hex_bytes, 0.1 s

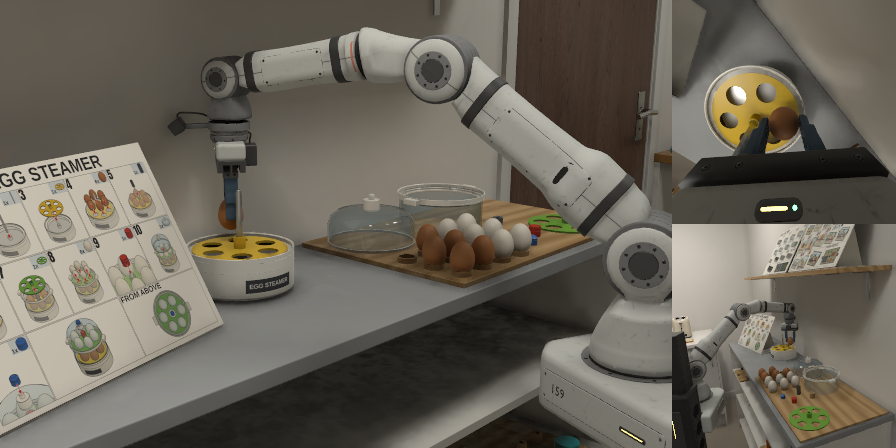R -178 353 1556, 0 100 -1, -15 1 99, 42. Base. Camera 477, 0 24 97, 100 0 0

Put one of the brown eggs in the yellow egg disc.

86479982E7FF7FE7F5A91800800800
